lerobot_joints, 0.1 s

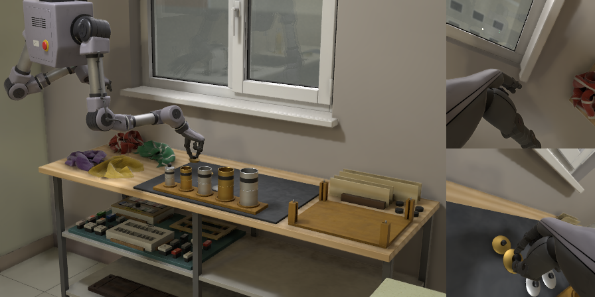R joints -10 10 99 -7 -56 30, 423 -366 116, 0 0 -100, 92 -38 0, 4, tips 14 32 124, 21 57 126, 5 45 63, -12 42 56, -28 39 51. L joints -22 24 139 155 72 -163, 380 337 285, 21 55 -81, -94 -10 -31, 96, tips 15 12 123, 26 -105 124, 5 -106 125, -16 -106 122, -40 -102 103. Torso joints 646. Base. Camera -1298 -2534 970, 63 72 -28, 76 -65 1
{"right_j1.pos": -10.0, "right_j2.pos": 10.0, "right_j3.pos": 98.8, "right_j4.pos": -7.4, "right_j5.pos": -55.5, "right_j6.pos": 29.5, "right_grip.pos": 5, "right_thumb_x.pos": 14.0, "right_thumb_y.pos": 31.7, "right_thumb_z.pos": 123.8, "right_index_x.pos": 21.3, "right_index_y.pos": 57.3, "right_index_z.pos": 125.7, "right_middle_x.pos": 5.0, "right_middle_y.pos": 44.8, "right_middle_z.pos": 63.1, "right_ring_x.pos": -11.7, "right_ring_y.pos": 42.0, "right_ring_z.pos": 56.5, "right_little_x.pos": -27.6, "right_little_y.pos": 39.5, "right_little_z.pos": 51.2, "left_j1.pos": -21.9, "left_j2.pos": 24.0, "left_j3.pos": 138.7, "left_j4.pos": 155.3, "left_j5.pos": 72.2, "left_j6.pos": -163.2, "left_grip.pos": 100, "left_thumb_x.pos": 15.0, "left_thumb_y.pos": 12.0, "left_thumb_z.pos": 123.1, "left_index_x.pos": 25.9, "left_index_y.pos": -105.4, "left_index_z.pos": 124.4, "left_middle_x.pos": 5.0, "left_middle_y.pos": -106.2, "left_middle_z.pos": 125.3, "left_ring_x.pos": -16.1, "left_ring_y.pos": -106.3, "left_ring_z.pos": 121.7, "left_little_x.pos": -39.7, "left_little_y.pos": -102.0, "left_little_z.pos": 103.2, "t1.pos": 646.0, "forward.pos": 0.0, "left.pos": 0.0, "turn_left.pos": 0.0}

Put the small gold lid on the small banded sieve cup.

{"right_j1.pos": -15.4, "right_j2.pos": 14.3, "right_j3.pos": 104.5, "right_j4.pos": -9.6, "right_j5.pos": -59.1, "right_j6.pos": 41.3, "right_grip.pos": 0, "right_thumb_x.pos": 17.3, "right_thumb_y.pos": 45.5, "right_thumb_z.pos": 119.9, "right_index_x.pos": 20.3, "right_index_y.pos": 42.8, "right_index_z.pos": 119.9, "right_middle_x.pos": 5.0, "right_middle_y.pos": 44.9, "right_middle_z.pos": 63.0, "right_ring_x.pos": -11.6, "right_ring_y.pos": 42.1, "right_ring_z.pos": 56.4, "right_little_x.pos": -27.3, "right_little_y.pos": 39.2, "right_little_z.pos": 51.7, "left_j1.pos": -21.9, "left_j2.pos": 23.8, "left_j3.pos": 138.8, "left_j4.pos": 155.1, "left_j5.pos": 72.1, "left_j6.pos": -163.3, "left_grip.pos": 100, "left_thumb_x.pos": 15.0, "left_thumb_y.pos": 12.0, "left_thumb_z.pos": 123.1, "left_index_x.pos": 25.9, "left_index_y.pos": -105.4, "left_index_z.pos": 124.4, "left_middle_x.pos": 5.0, "left_middle_y.pos": -106.2, "left_middle_z.pos": 125.3, "left_ring_x.pos": -16.1, "left_ring_y.pos": -106.3, "left_ring_z.pos": 121.7, "left_little_x.pos": -39.7, "left_little_y.pos": -102.0, "left_little_z.pos": 103.2, "t1.pos": 646.0, "forward.pos": 0.0, "left.pos": 0.0, "turn_left.pos": 0.0}
